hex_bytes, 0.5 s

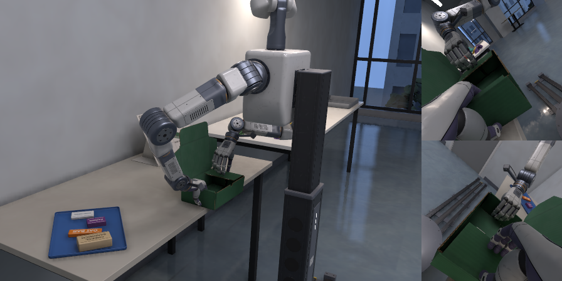R 88 633 1810, -3 100 -2, -49 -3 -87, 39, tips 15 21 124, 21 74 125, 4 75 125, -12 74 122, -27 77 109. L -19 707 1621, 17 94 29, -49 34 -80, 15, tips 15 -32 124, 21 -61 126, 4 -62 125, -12 -63 121, -28 -66 109. Base. Camera 1509, 1 26 97, 100 -3 0

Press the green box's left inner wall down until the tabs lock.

80080080080080080097880080080080080080080080080080080080080080080080181E8318527FB812FF880A81180A80380E7F87FF80A7FB80080080080D7F1801800800800
